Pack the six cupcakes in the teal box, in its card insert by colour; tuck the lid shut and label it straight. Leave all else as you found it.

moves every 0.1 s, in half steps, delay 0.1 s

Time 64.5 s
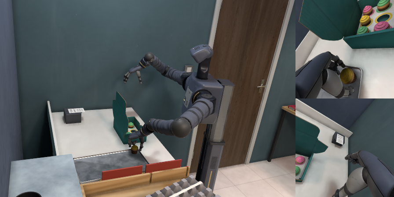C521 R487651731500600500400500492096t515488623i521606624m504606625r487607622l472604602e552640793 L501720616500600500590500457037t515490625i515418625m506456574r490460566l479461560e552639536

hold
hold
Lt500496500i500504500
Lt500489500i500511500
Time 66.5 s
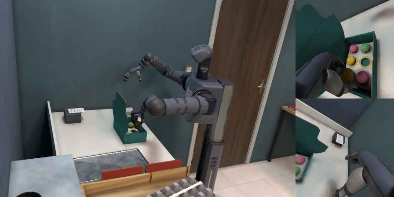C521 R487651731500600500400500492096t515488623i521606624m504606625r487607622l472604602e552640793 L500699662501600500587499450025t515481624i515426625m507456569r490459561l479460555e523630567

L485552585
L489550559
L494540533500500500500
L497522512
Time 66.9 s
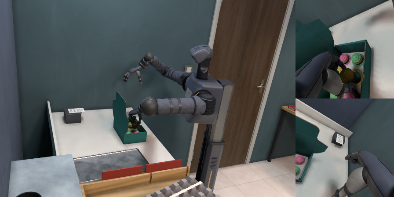C521 R487651732500600500400500492096t515488623i521606624m504606625r487607622l472604602e551641793 L497709678501600500586500449025t515481624i515426625m507456569r490459561l479460555e515638586

L500508502
L500502498
hold
hold
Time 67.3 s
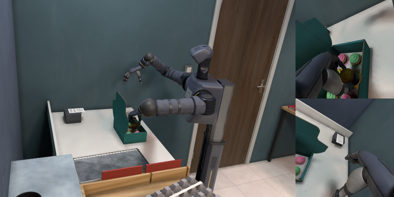C521 R487651731500600500400500492096t515488623i521606624m504606625r487607622l472604602e551641793 L497711679500600500586500449025t515481624i515426625m507456569r490459561l479460555e515640588

hold
L500512498
L500526498
L500530500
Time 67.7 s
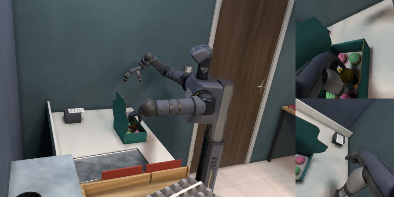C521 R487651731500600500400500492096t515488623i521606624m504606625r487607622l472604602e551641793 L497712679500600500586500449025t515481624i515426625m507456569r490459561l479460555e515641588

L500528500
L500526500e500510506
L500522500
L500512500
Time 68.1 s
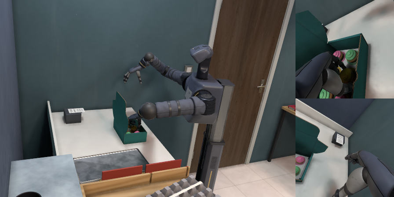C521 R487651731500600500400500492096t515488623i521606624m504606625r487607622l472604602e552640793 L497719679501600500586500449024t515481624i515427625m507456569r490459561l479460555e515645589

hold
hold
hold
Ri499500500m500493500r500499500
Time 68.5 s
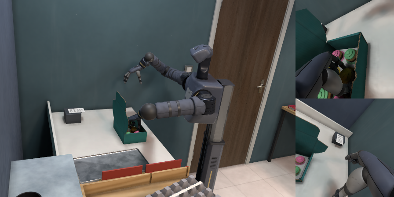C521 R487651731500600500400500492096t515488623i521606624m504606625r487607622l472604602e552640793 L497720679500600500586500449024t515481624i515427625m507456569r490459561l479460555e515646589

Ri497500500m500467494r500480501l501492504
Ri495500500m501445473r501448487l503463506
Ri495500500m502449457r502438457l507439486
Rm502473461r502459447l506447460
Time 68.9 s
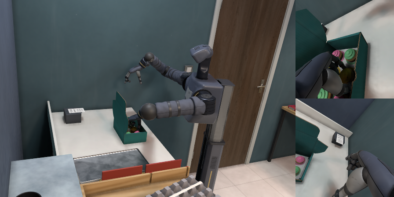C521 R487651731500600500400500492079t515488623i517605624m504560609r488567616l474579609e552640793 L497720679500600500586500449024t515481624i515427625m507456569r490459561l479460555e515646589

Rm501492478r502486461l505474456
Rm500497492r501499487l500496474
Rm500499495r500500498l500500492
Rr500500498
